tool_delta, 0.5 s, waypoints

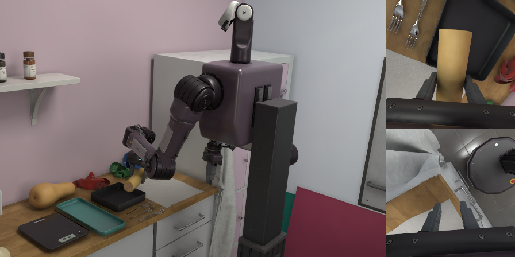R 122 741 1822, -7 100 5, 35 7 -93, 35. L -203 735 1727, -16 98 13, -93 -19 30, 49. Base. Camera 1708, 2 27 96, 100 -6 0

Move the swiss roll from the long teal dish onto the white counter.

R513504503491504472500 L392445514497498537499 B500500500
